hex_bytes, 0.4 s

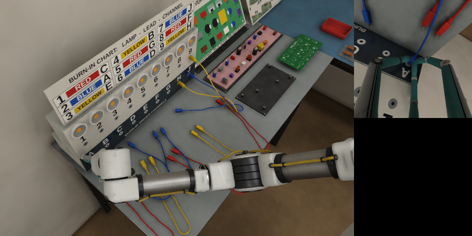R -277 904 444, -42 82 40, -69 0 -72, 6, tips 0 -14 199, 5 6 196, -4 6 197. Base. Camera 957, 1 82 58, 100 -1 0

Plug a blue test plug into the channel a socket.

7948068367F96C5816C6E80087F7B276A7B47928907B4793800800800
